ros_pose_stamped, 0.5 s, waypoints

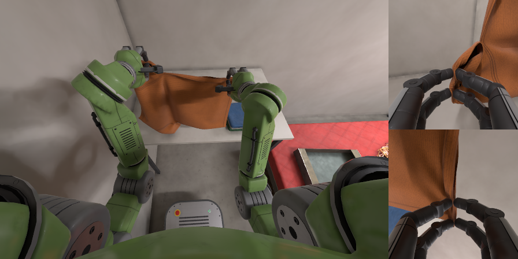R 545 -176 414, 90 0 -44, 44 0 90, 1, tips 18 -8 144, 18 8 145, -18 9 145, -18 -7 143. L 545 151 497, 92 0 -38, -38 0 -92, 0, tips 19 8 144, 18 -6 144, -18 -9 146, -18 7 144. Base. Head -3 58. Camera 101 -4 775, 53 -3 -85, -5 -100 0
right_pose: {position: {x: 0.5450, y: -0.1760, z: 0.4140}, orientation: {x: 0.599, y: 0.600, z: 0.374, w: 0.376}}
right_gripper: {position: 0.0006}
right_thumb: {thumb_x: 0.0184, thumb_y: -0.0083, thumb_z: 0.1442}
right_index: {index_x: 0.0184, index_y: 0.0083, index_z: 0.1446}
right_middle: {middle_x: -0.0184, middle_y: 0.0089, middle_z: 0.1449}
right_ring: {ring_x: -0.0184, ring_y: -0.0070, ring_z: 0.1435}
left_pose: {position: {x: 0.5454, y: 0.1505, z: 0.4973}, orientation: {x: -0.586, y: 0.589, z: -0.394, w: 0.393}}
left_gripper: {position: 0.0000}
left_thumb: {thumb_x: 0.0187, thumb_y: 0.0078, thumb_z: 0.1444}
left_index: {index_x: 0.0184, index_y: -0.0065, index_z: 0.1442}
left_middle: {middle_x: -0.0184, middle_y: -0.0090, middle_z: 0.1456}
left_ring: {ring_x: -0.0184, ring_y: 0.0068, ring_z: 0.1439}
base: {forward: 0.0000, left: 0.0000, turn_left: 0.000}
head: {pan: -0.051, tilt: 1.011}

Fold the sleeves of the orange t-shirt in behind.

right_pose: {position: {x: 0.5841, y: -0.1758, z: 0.3801}, orientation: {x: 0.606, y: 0.606, z: 0.364, w: 0.365}}
right_gripper: {position: 0.0000}
right_thumb: {thumb_x: 0.0184, thumb_y: 0.0097, thumb_z: 0.1344}
right_index: {index_x: 0.0184, index_y: -0.0183, index_z: 0.1287}
right_middle: {middle_x: -0.0184, middle_y: -0.0190, middle_z: 0.1284}
right_ring: {ring_x: -0.0184, ring_y: 0.0190, ring_z: 0.1280}
left_pose: {position: {x: 0.5843, y: 0.1515, z: 0.4627}, orientation: {x: -0.595, y: 0.598, z: -0.380, w: 0.381}}
left_gripper: {position: 0.0002}
left_thumb: {thumb_x: 0.0186, thumb_y: -0.0105, thumb_z: 0.1345}
left_index: {index_x: 0.0184, index_y: 0.0204, index_z: 0.1280}
left_middle: {middle_x: -0.0184, middle_y: 0.0205, middle_z: 0.1271}
left_ring: {ring_x: -0.0184, ring_y: -0.0204, ring_z: 0.1280}
